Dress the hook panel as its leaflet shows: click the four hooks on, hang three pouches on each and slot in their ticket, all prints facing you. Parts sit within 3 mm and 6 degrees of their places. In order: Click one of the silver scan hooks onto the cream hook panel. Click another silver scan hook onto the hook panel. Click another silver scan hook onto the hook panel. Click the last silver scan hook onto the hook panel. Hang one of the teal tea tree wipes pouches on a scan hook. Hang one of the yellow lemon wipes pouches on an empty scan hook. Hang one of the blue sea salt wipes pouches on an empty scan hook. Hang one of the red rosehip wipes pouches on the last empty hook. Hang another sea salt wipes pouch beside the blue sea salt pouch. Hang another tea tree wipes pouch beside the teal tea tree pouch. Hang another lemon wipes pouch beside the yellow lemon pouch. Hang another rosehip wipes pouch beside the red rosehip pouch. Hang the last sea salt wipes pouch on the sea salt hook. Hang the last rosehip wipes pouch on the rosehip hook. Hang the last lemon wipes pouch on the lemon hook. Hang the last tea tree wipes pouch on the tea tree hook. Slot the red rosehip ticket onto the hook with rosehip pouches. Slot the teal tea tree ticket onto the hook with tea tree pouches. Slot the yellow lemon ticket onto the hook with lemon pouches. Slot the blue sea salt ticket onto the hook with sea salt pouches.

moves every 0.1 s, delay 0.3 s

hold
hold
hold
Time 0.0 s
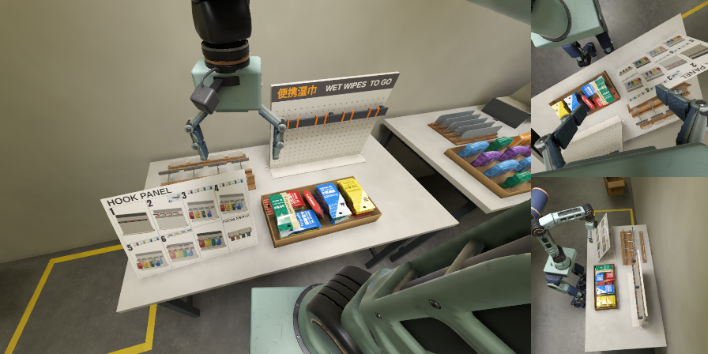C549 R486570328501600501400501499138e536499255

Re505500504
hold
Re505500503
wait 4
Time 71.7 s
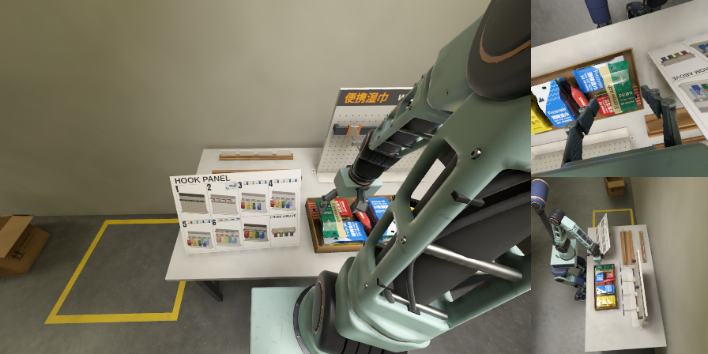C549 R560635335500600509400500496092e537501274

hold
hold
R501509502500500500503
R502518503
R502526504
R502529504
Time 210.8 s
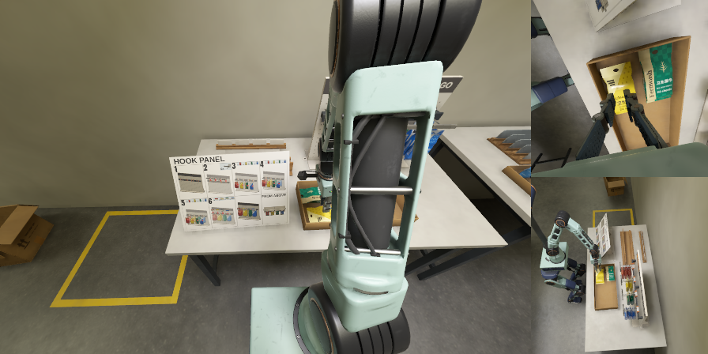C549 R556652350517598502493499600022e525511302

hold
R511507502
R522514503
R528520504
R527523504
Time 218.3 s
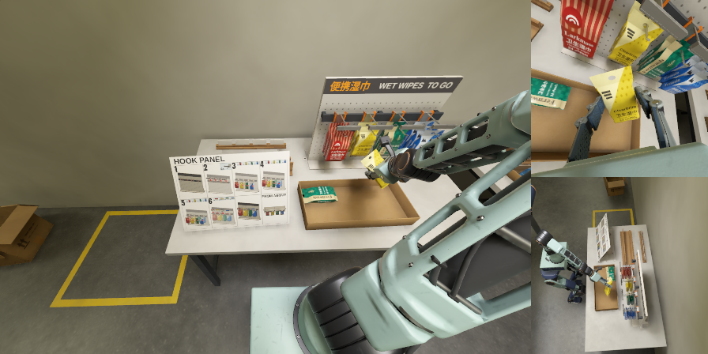C549 R605627375523570568576444532067e567508278

R503497522513508529500
R501499521510506525500
R499502517507503518500
R499503512505502512500
hold
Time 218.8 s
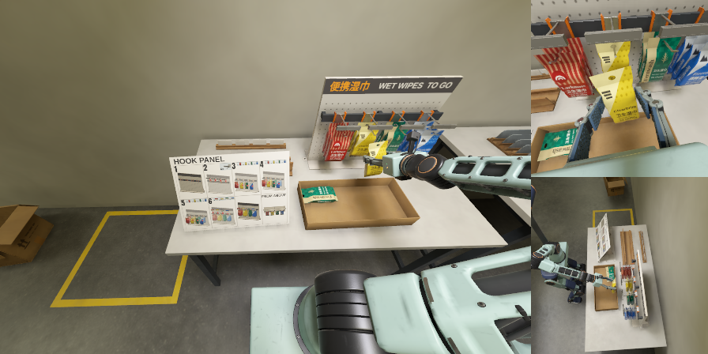C549 R607624385506558581598481507067e597527261

hold
hold
hold
hold
R500496508
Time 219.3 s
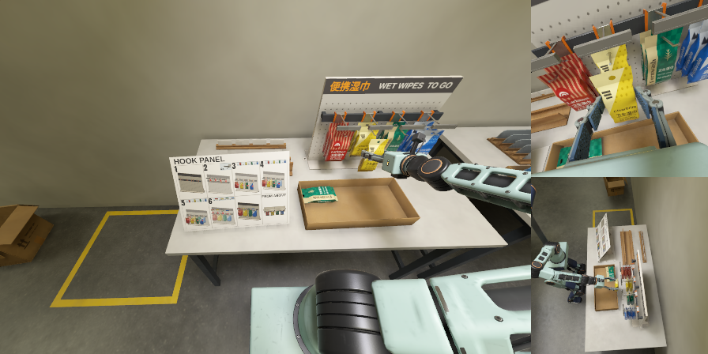C549 R607625390498552585600499502067e607540257

R500492516499500499500
R499495517
R500499513
R500503510
R500505509
R500505508502501500500
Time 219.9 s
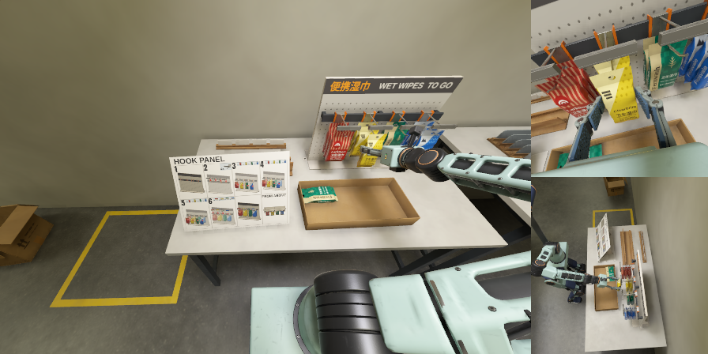C549 R607623396499553585600499502067e606538262

R500503509504501500500
R500502509504500500500
R500501509505500500500
R499500509505500500500
R499500508504500501500
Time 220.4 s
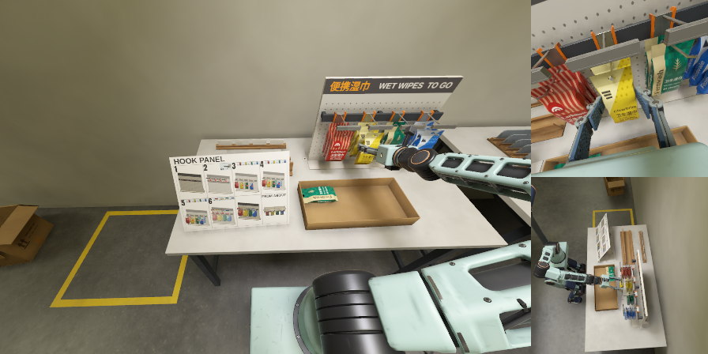C549 R607625400500550586600498501067e608541267

R500500505503500500500
hold
hold
hold
hold
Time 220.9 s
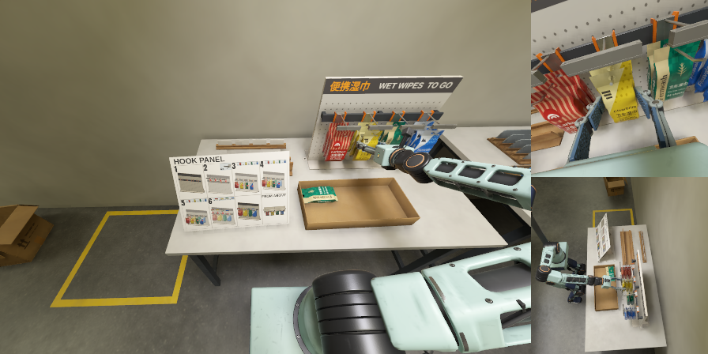C549 R607626405499544590600498502067e611548268

hold
R500500500500500500520
hold
hold
hold
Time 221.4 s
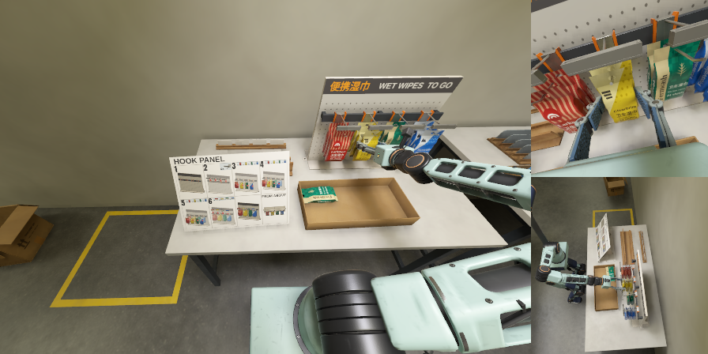C549 R607626405499544590600498501067e611548268

R500500499
R500496491e498495492
R499491481e496490481
R496490474499499498500e493486477
R491495473497498496500e489481481
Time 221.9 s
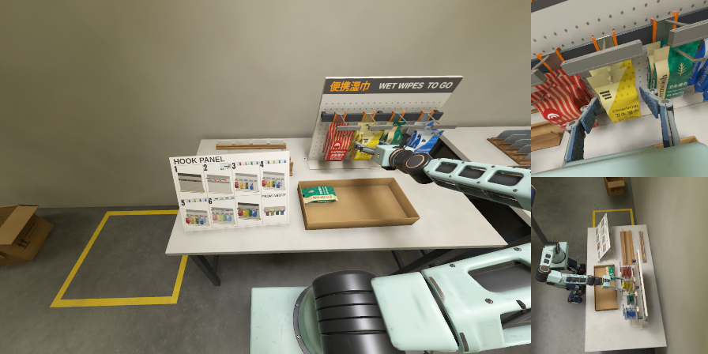C549 R607626404499544590600498502087e611548268

R477507476494494489500e478467502
R463519479490491481460e463453527
R455525481485487476460e449447542
R456525481482484475460e440451547
R461521483481482475460e439461542
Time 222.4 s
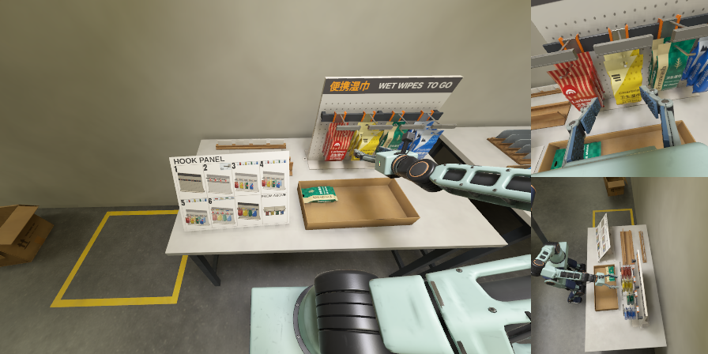C549 R599625391500550587599486508087e605537261

R467518487480480477460e442471535
R472515490479478480500
R477511492478477482500
R481509494477476484500
R483508496477475487500
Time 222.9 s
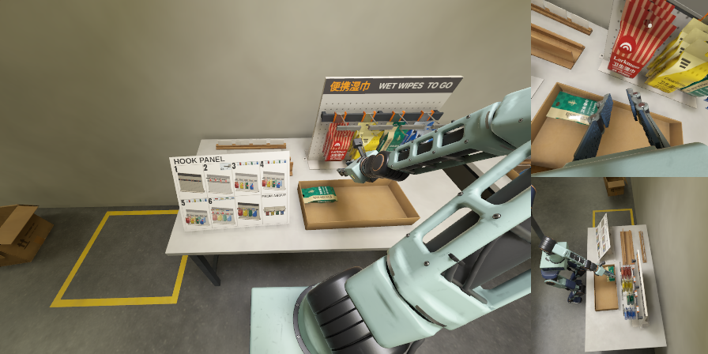C549 R578637382502575566575455549026e576514283

R482509497477474489500
R479512496477473490500
R475516495478474492500
R471519493479476495500
R474519493483481497500e502521530
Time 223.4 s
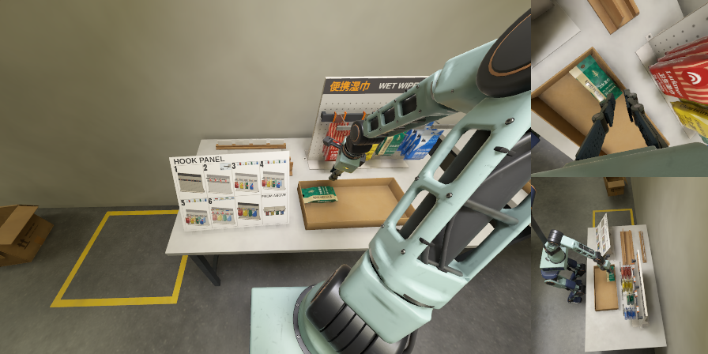C549 R567642380502596529528471591022e563513295

R481515495489488498500e501516522
R490509496495494499500
hold
hold
hold
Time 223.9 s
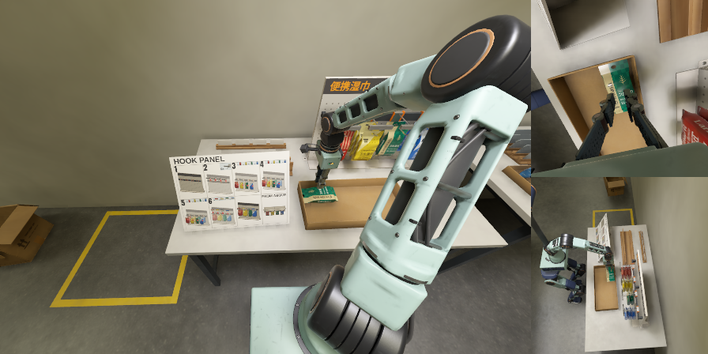C549 R556650377505600501494499600022e564523310

hold
R509509501
R518518502
R522526503
R520527502
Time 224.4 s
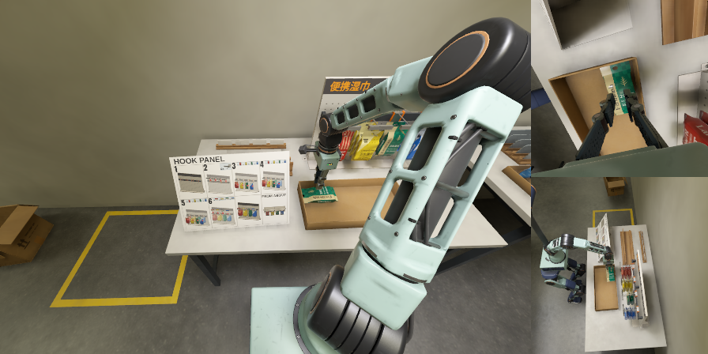C549 R555651376505600500492500600022e564523311

R513524501
R506518500
R507510495e506504500
R513505489e508499494
R517502486e508497491
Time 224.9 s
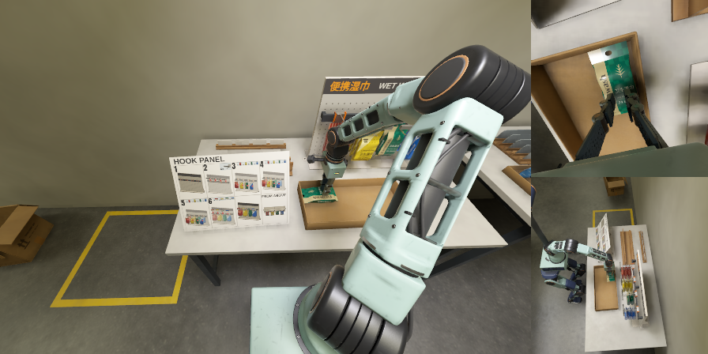C549 R564665377505600500492500600022e569531317

R518501485e508496490
R517502487e508497491
R513501490e506497492
R505494494e501495493
R499487497500500498540e496491493
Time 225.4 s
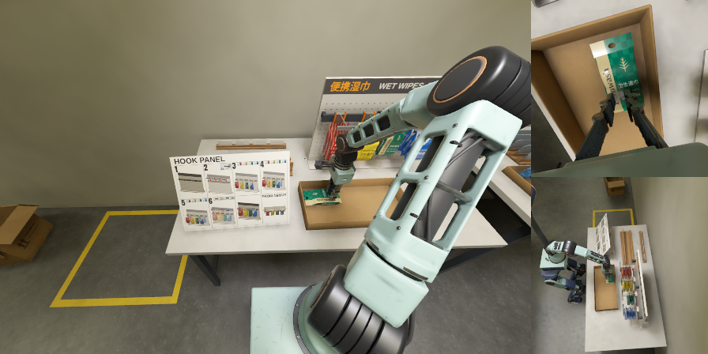C549 R572666372505600501492500600022e573530314

R490484500501500495540e483486497
R481485499500501492540
R475487500500501490540
R473488499500500489540
R477490499501500490531
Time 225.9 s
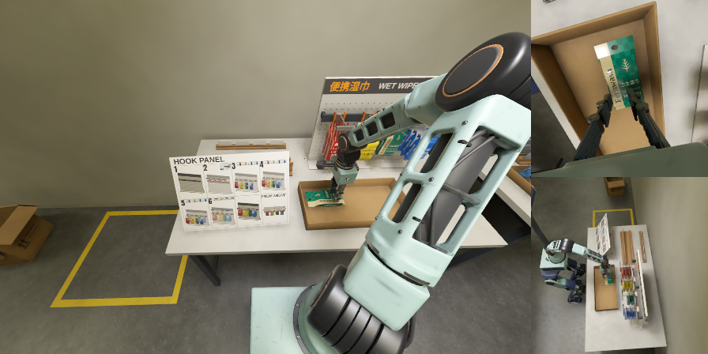C549 R571661369510600501493500600041e571526310

R485494500501500493500
R493497500500500497500
hold
hold
hold
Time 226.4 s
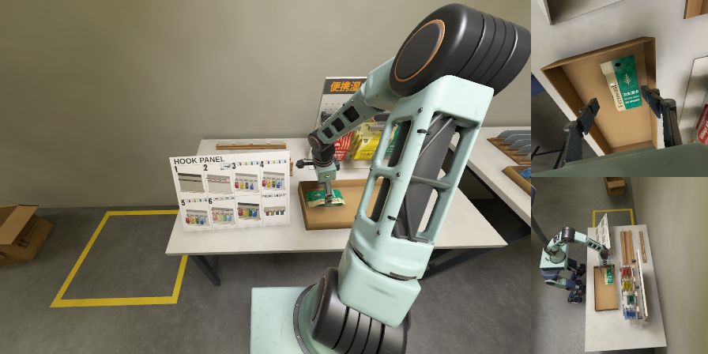C549 R560656369526597502493500600092e553520313

hold
R498510504500500499497
R498520508
R501526507500500499500e501517519
R505526504e503517517
R506524502e502514514
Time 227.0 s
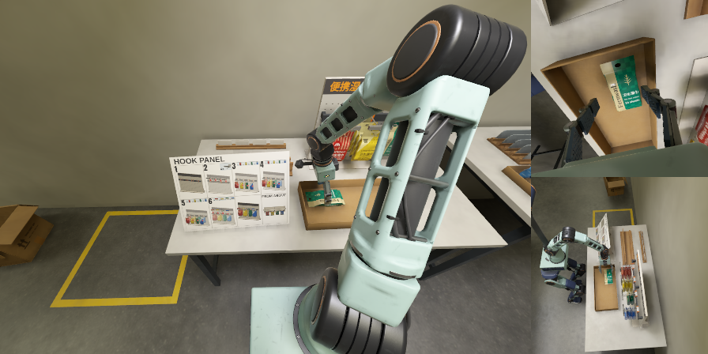C549 R560657370526596502493500600090e552521315

R505519501e501511510
R503509500e500505505
Re500501501
hold
R500500500500500500477
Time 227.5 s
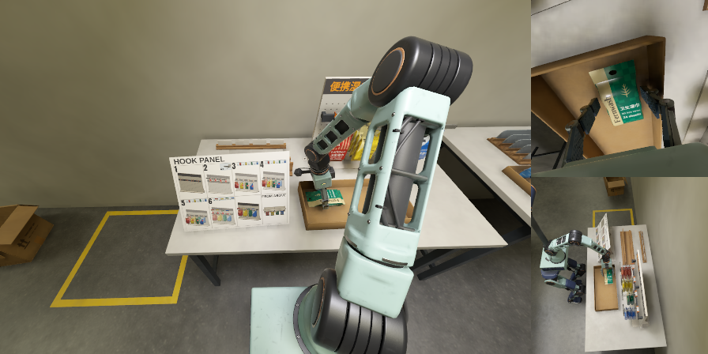C549 R562670372527596502493500600089e553529323

hold
hold
hold
hold
hold
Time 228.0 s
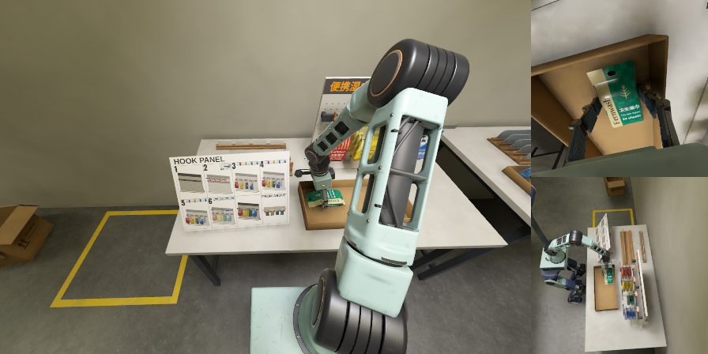C549 R562671372527596502493500600080e553530323

R500501500
hold
hold
R500490500
R500477500
R500463500
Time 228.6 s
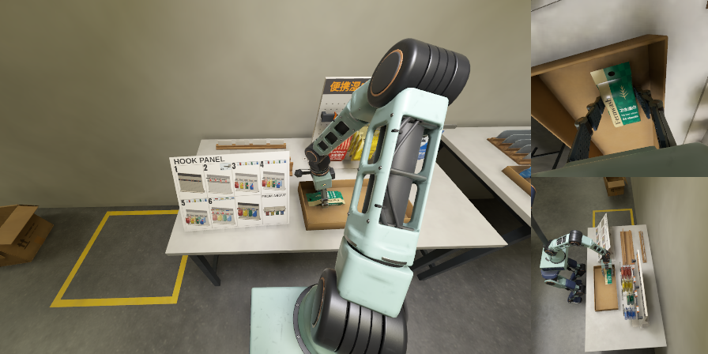C549 R562671372527596502493500600067e553530323

R500455499501501500500
R503449493503507502500e502472463
R507447486505514504500
R515446482508520507500
R520444481511523509500
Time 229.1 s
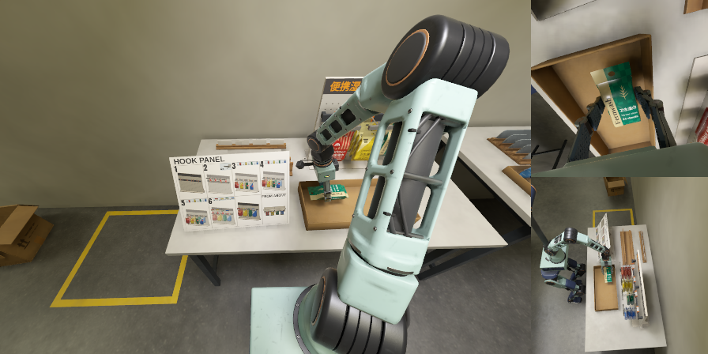C549 R562656372527596503494499600067e552521314

R528446482515524511500
R534448485517525513500
R540456491519524514500
R544465497520523515500
R547474503521521516500
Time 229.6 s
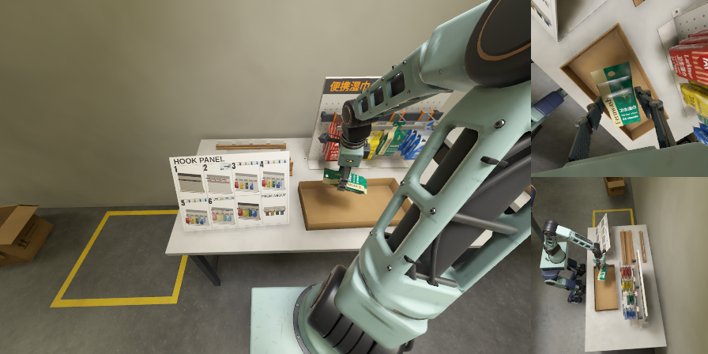C549 R571626362516598514531482593067e549504284

R549480509522520517500
R551489515523520518500
R552498520524519519500e551513498
R553507525524518519500e567521495
R552514529524517519500
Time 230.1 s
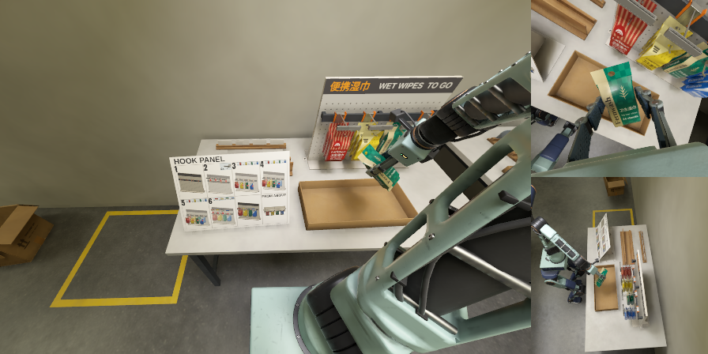C549 R595608361500588547573468561067e547501270

R548521534523516518500
R544526537521515517500
R535527535517512515500
R527526531514509512500
R515519524510506508500
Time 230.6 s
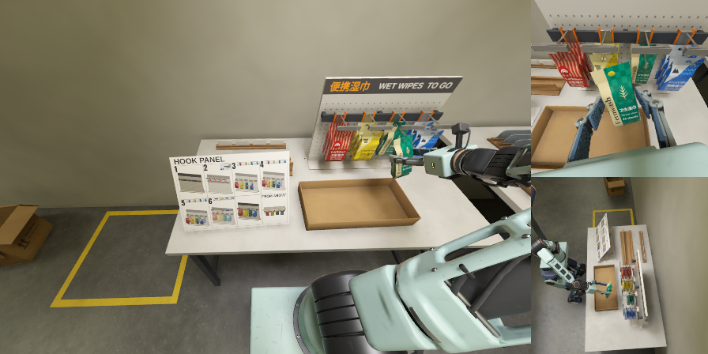C549 R624613375494557582596481520067e583516267

R508514517506504505500
R501506510
R498502504501500501500
hold
hold
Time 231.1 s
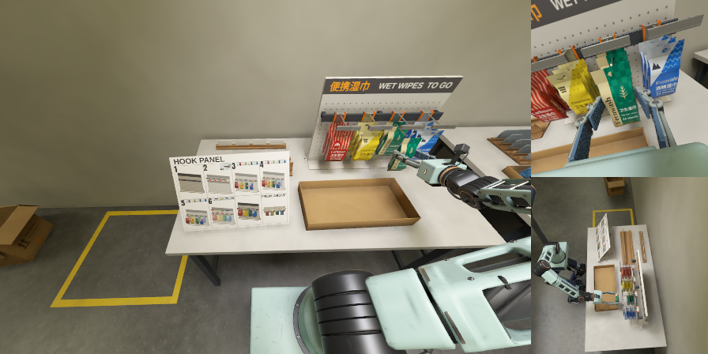C549 R638625389498536593600498502067e606540268

hold
hold
hold
R499499501
hold
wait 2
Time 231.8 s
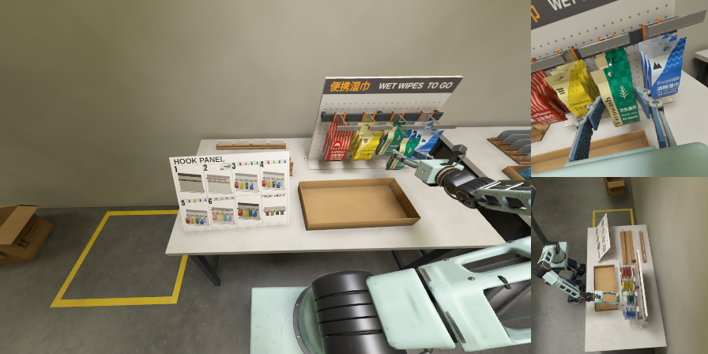C549 R637626390498536593600499502067e607541268

R500496507499500500500
R499494515
R498496517
R499501513e503506505
R500504509500501500500
R500505508
